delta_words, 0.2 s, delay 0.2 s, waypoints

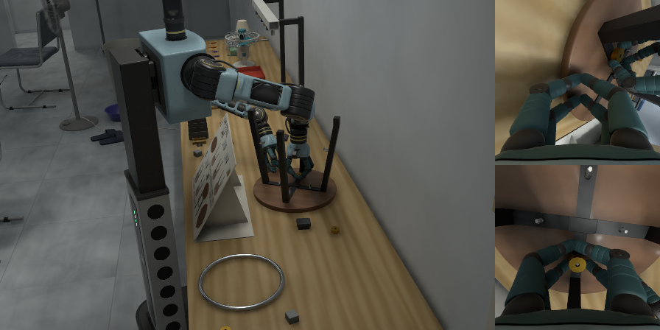R 133 984 1809, -2 100 -9, -97 0 24, 0, tips 19 -8 126, 19 2 123, -19 18 129, -19 -18 130. L 60 995 1896, 28 74 -61, 31 -67 -67, 0, tips 18 10 131, 19 -2 127, -19 -1 128, -19 11 131. Base. Camera 1025, -2 46 89, 100 5 0

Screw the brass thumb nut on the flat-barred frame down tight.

R near 1 tipaway 0t500510494i500485489m500465479r500537478 L down 4 near 1 tipaway 0t500498499i500496502m500498501r500495498 B500500500
